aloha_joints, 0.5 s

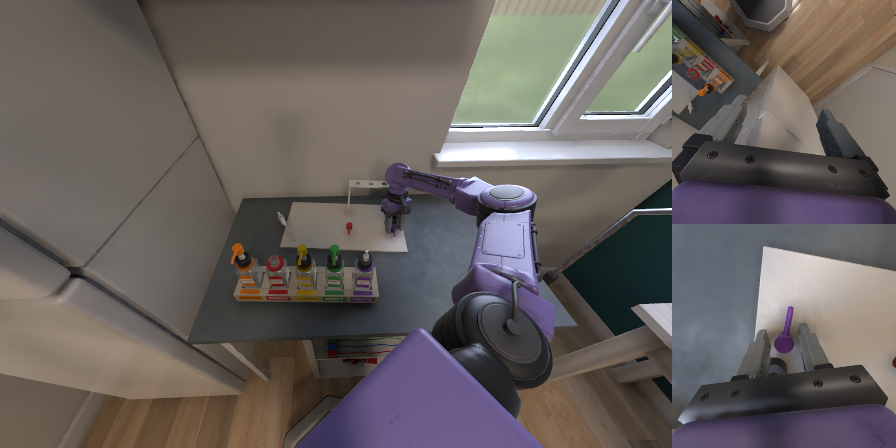R joints 93 76 65 70 -49 -98 42, 436 -578 26, -19 7 -98, 35 94 0, 40. L joints 170 38 49 85 28 -153 100, 379 249 534, 0 0 -100, 0 100 0, 94. Torso joints 712. Base. Head -38 46. Camera 114 -50 649, 55 -43 -72, -61 -79 0
[2.968, 0.669, 0.856, 1.481, 0.491, -2.662, 1.744, 1.00, 1.630, 1.325, 1.135, 1.216, -0.853, -1.712, 0.733, 0.42, 0.712, 0.000, 0.000, 0.000, -0.661, 0.804]

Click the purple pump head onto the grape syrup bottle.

[2.968, 0.669, 0.856, 1.481, 0.491, -2.662, 1.744, 1.00, 1.629, 1.324, 1.134, 1.215, -0.853, -1.710, 0.731, 0.00, 0.712, 0.000, 0.000, 0.000, -0.661, 0.804]
